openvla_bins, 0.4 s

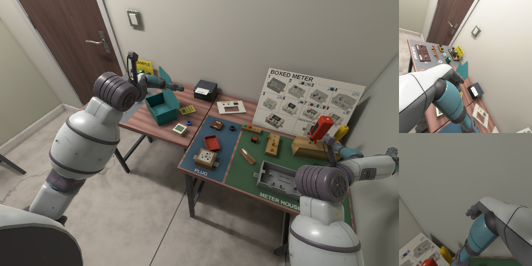R 501 51 557, 48 -31 82, 88 16 -46, 119, tips 21 -14 152, 30 130 154, 6 130 155. L -115 -186 696, 78 -7 63, 60 36 -71, 110, tips 21 14 152, 27 -130 153, 6 -103 151. Camera 726, 0 -66 -75

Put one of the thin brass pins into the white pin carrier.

128 128 128 128 128 128 255 128 128 128 128 128 128 128 128 128 128 128 128 128 128 128 179 128 128 128 126 128 127 130 145 97
